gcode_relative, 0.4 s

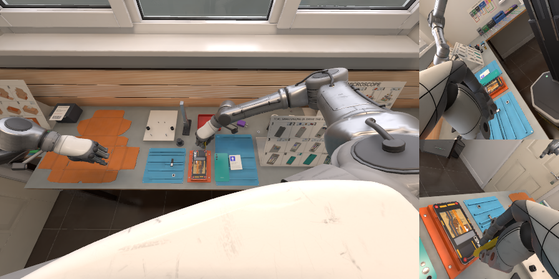R 489 -113 113, 5 7 -100, -19 98 6, 4, tips 17 38 133, 26 59 135, 8 58 135, -11 38 70. L 451 300 272, -6 -16 -98, 31 94 -17, 0, tips 23 -48 87, 19 -52 135, 6 -47 80, -11 -44 71. Base. Head -18 60. Camera 119 -19 828, 47 -16 -87, -31 -95 0

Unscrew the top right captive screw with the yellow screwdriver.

T1 G91 G1 X0.2 Y0.2 Z0.6 A-0.5 B0.3 C38.2 S0.0
T2 G91 G1 X0.0 Y-0.3 Z0.1
